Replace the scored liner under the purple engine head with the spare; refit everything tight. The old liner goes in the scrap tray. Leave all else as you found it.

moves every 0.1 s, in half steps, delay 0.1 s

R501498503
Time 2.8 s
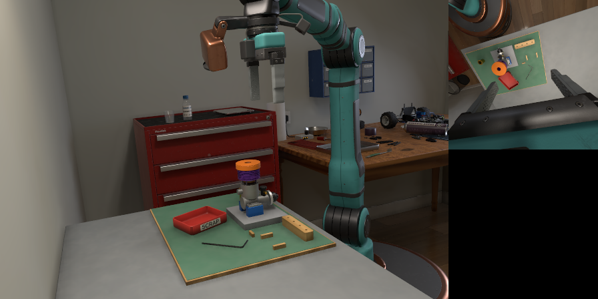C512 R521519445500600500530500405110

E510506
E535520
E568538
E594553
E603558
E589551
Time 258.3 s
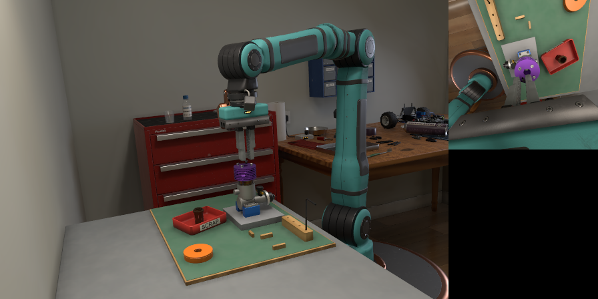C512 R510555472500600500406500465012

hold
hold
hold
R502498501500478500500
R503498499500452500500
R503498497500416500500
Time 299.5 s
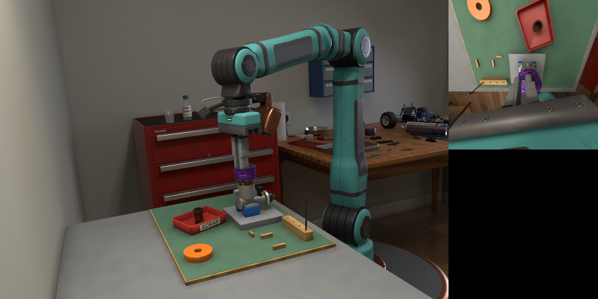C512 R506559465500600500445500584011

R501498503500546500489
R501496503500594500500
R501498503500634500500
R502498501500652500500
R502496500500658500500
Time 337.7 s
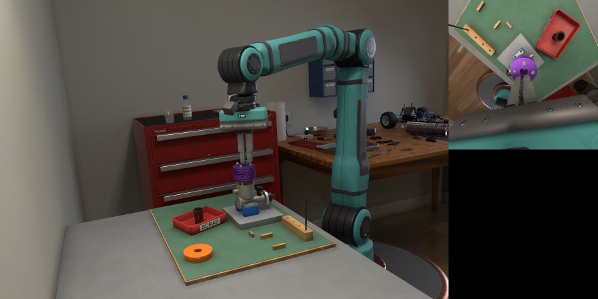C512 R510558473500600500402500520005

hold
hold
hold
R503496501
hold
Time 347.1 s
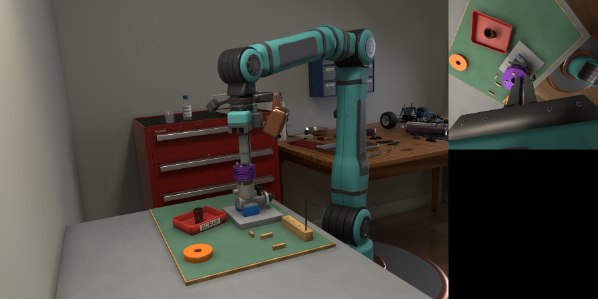C512 R510559473500600500549500587006

R502498499498660501500
R501498499497662500500
R501498498498662499500
R501498498498662499500
R500498498498660500500
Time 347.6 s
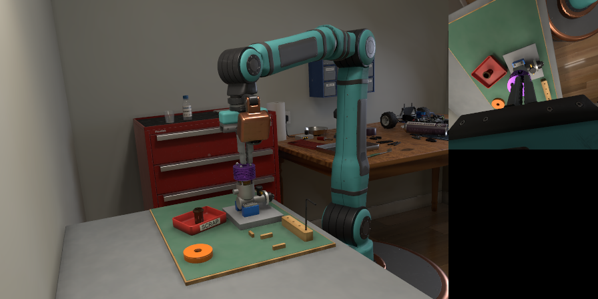C512 R510559474500600500600500502006

R502498498498660502500
R501498498499660502500
R501498497501662502500
R500498497500662500500
R498498499500662500500
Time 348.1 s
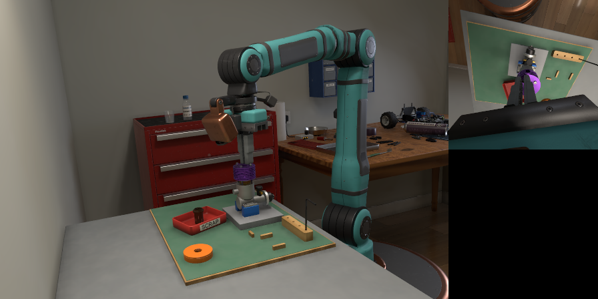C512 R510559473500600500553500415006

R498498499499660502500
R498498500500660502500
R498498500500660502500
R500498500500660502500
R500498500500662500500
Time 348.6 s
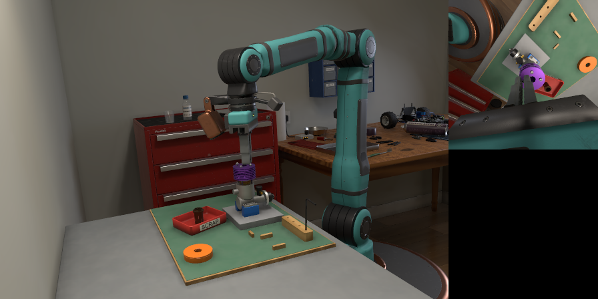C512 R510559473500600500453500412006

R500498500500662500500
R499498501500662500500
R499498502500660500500
R499498502500660500500
R500498502500652500500
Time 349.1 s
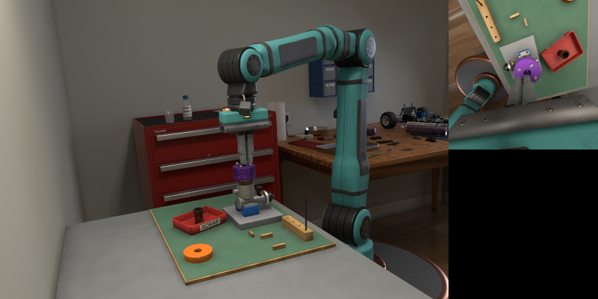C512 R510559473500600500400500496006

R500498502500614500500
R501498502500562500510
R501498502500486500506
R501498502500420500500
R503498501500374500500
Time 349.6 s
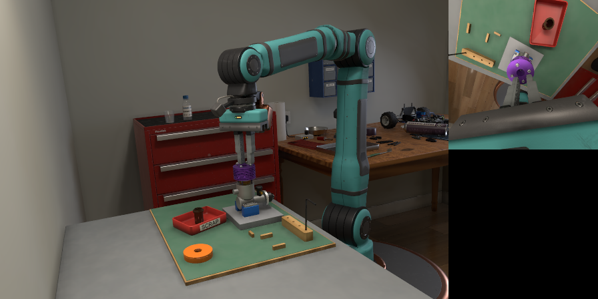C512 R510559473500600500411500545012

R503498501500352500500
R502498501500344500500
R502498502500340500500
R502498502500338502500
R501498503499338502500
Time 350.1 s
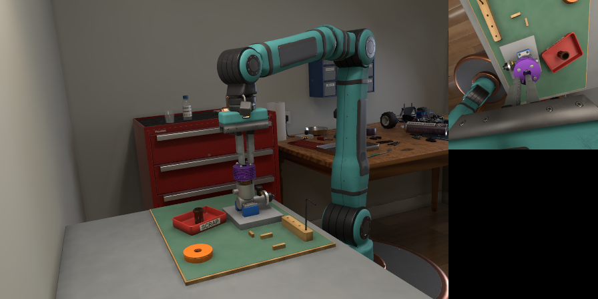C512 R510559473500600500411500453012

R502498501499340502500
R501498501500340500500
R503498501500340500500
R503498501500340500500
R502496502500340502500
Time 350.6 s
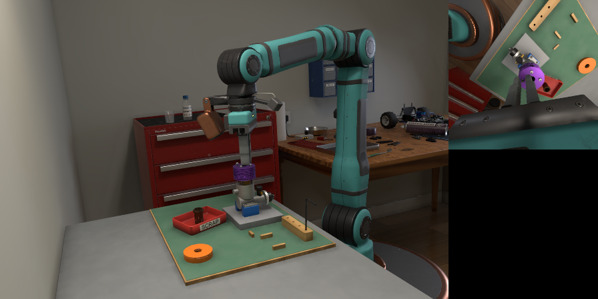C512 R510559473500600500496500400012

R502496502500340502500
R501498502499338502500
R501498503500338500500
R502498501500340500500
R501498502500340500500
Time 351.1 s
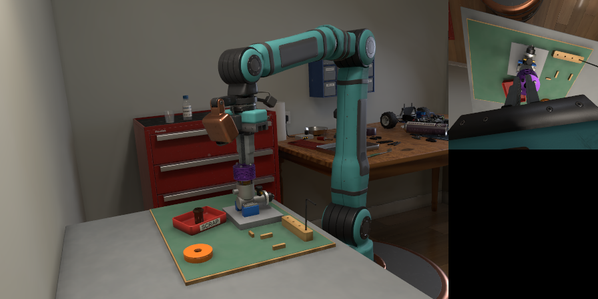C512 R510559473500600500584501446012

R501498502500340500500
R501498502500340500500
R502498502500340500500
R502498502500340500500
R502498501500338500500
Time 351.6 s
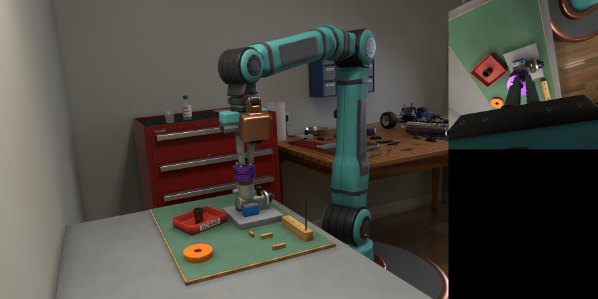C512 R510559473499600500589501545012

R502498501500338500500
R501498501500338500500
R501498502500340500500
R501496502500340500500
R500496502502348500500
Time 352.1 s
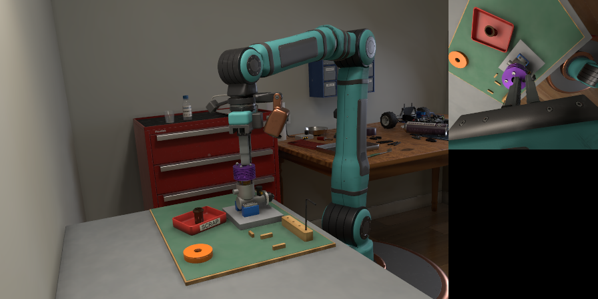C512 R510559473500600499506501600012

R502498502502386500500
R502498500502430500500
hold
hold
hold
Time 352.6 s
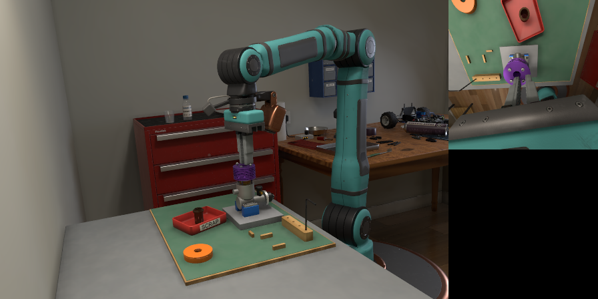C512 R510559473500600500448500586012

hold
R501498503499546502489
R501498503499594502500
R502498501500634500500
R502498501498652499500
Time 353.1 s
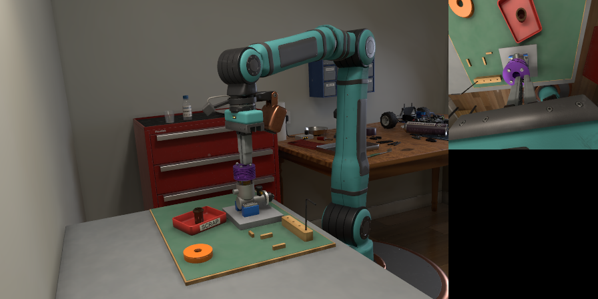C512 R510559473500600500470500595006

R502498500498658500500
R502498500498660500500
R502498500498660500500
R502498499498660501500
R502498499498660501500
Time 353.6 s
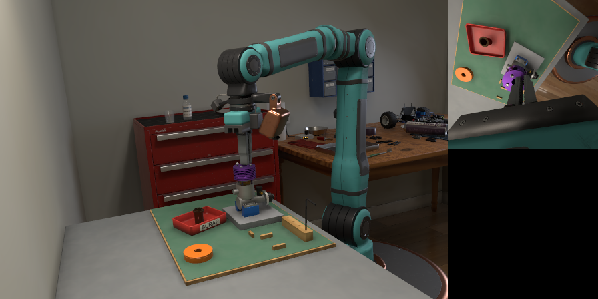C512 R510559473500600500566500576006

R501498499499660501500
R501498498497660501500
R503498499497662501500
R502498498498662502500
R502498498498662500500
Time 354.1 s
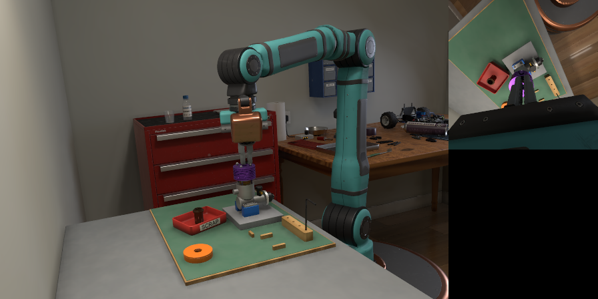C512 R510559474500600500598500482006

R501498498498660501500
R500498500498660501500
R500498500500660500500
R500498500500660500500
R500498500500660500500
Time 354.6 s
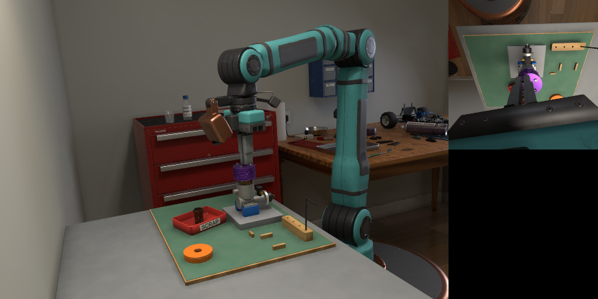C512 R510559473500600500534500406006

R500498500500660500500
R500496500500662502500
R500496500500662500500
R500496500500662500500
R500496500500660500500
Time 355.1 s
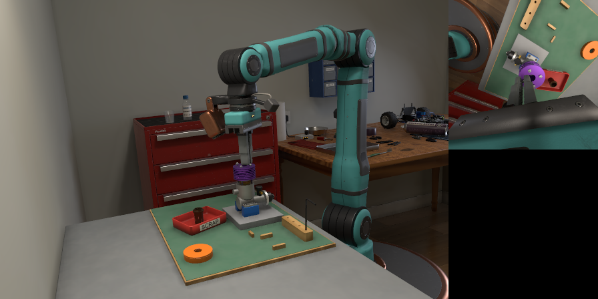C512 R510559473500600500436500423006

R500496500500660500500
R502496501500660500500
R501496503500660500500
R502496502500652500500
R500496502500614500500
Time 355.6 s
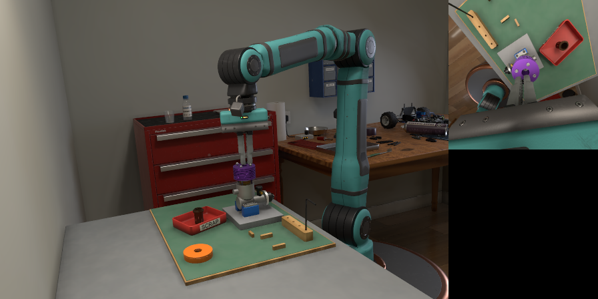C512 R510559473500600500401500516006

R501496502500562500510
R501496502500486500506
R501496502500420500500
R503498501500374500500
R503498501500352500500
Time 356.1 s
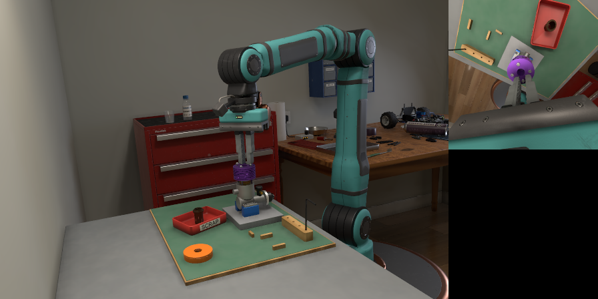C512 R510559473500600500405500531012

R502498502500344500500
R502498502500340500500
R502498502500340500500
R502498501499338502500
R502498501499340502500
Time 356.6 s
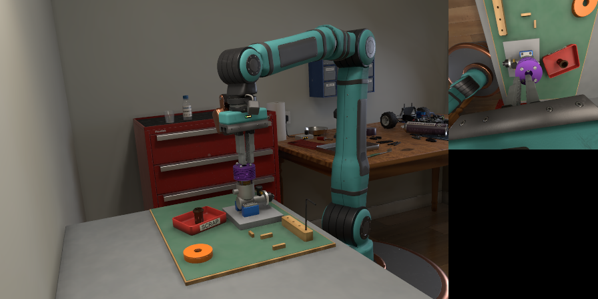C512 R510559473500600500423500436012

R501498501499338501500
R501498502500340500500
R501498502501340502500
R502498502500340502500
R502498502500340502500
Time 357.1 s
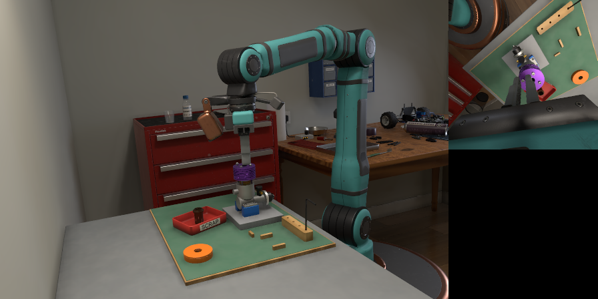C512 R510559473500600500516500401012

R501498502500338500500
R501498503500338500500
R502498501500340500500
R501498502500340500500
R503498501500340500500
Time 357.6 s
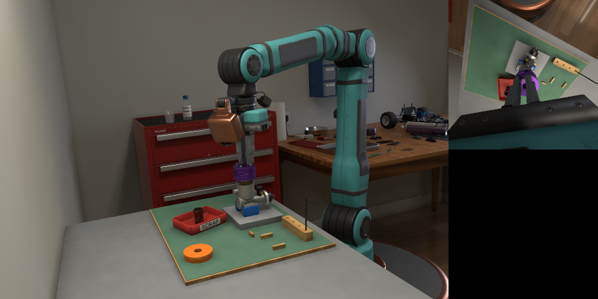C512 R510559473500600500593500464012

R501498502500340500500
R502498502500340500500
R502498502500340500500
R502498501500338500500
R502498501500338500500
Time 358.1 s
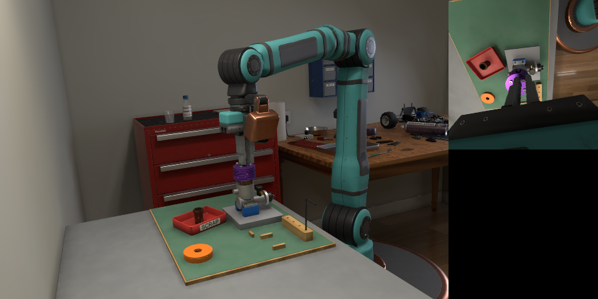C512 R510559473500600500578500562012

R501498501500338500500
R501496502500340500500
R501496502500340500500
R500496502500348500500
R502498502500386500500
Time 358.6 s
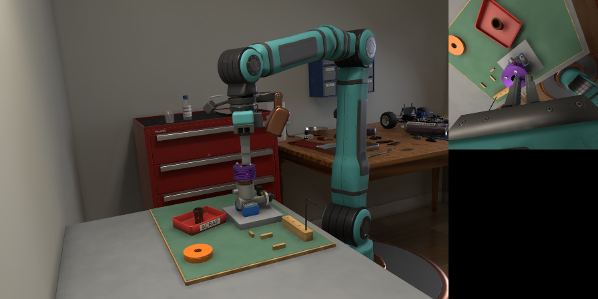C512 R510559473500600499485501599012

R502498500502430500500
hold
R502498501
hold
hold
